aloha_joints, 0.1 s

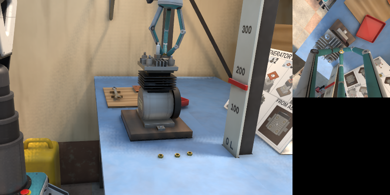R joints 102 33 -88 72 -86 103 -163, 618 -158 1011, -5 -5 -100, 92 37 -7, 14, tips 0 -14 198, 12 7 199, -12 7 199. Torso joints 310. Camera 443 -1052 1121, 13 95 -29, 99 -12 5
[1.782, 0.578, -1.529, 1.248, -1.509, 1.795, -2.851, 0.08, 0.000, -0.014, 0.198, 0.012, 0.007, 0.199, -0.012, 0.007, 0.199, 0.310]

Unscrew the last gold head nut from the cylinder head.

[1.787, 0.577, -1.530, 1.246, -1.506, 1.798, -2.537, 0.10, 0.000, -0.014, 0.199, 0.013, 0.008, 0.199, -0.014, 0.008, 0.199, 0.310]
